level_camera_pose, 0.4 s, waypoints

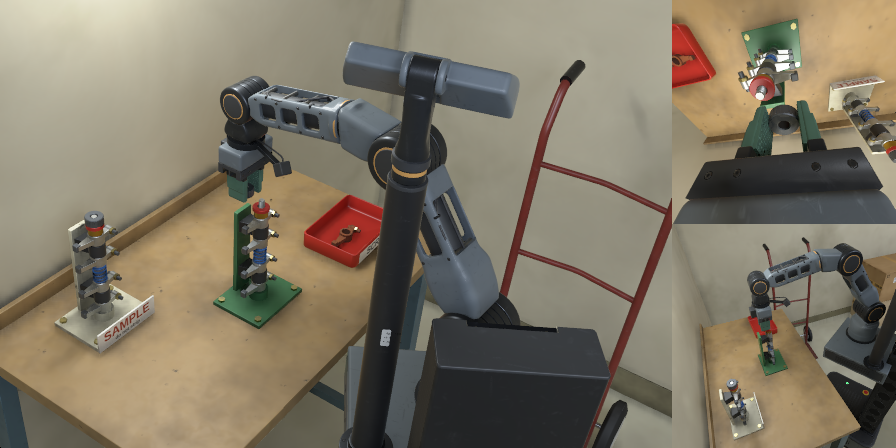R -97 920 1354, 1 100 0, -56 0 -83, 32. Base. Camera 1202, 5 59 81, 100 -8 0
R476730588501600500444500417032 B500500500

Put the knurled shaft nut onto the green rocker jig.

R483732591500600500464500407001
